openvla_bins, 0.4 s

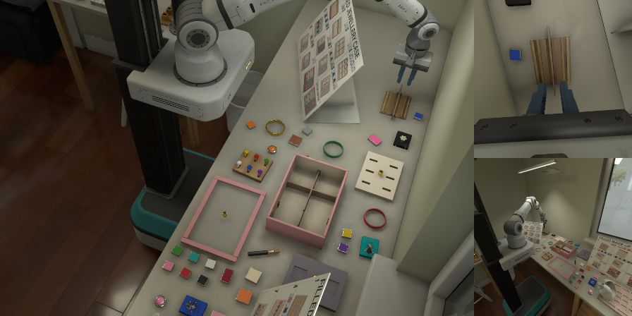R 558 -260 1655, 0 60 80, -92 -31 23, 22. Base. Camera 1279, 0 -60 -80

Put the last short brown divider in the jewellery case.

128 132 134 127 127 129 50 128 128 128
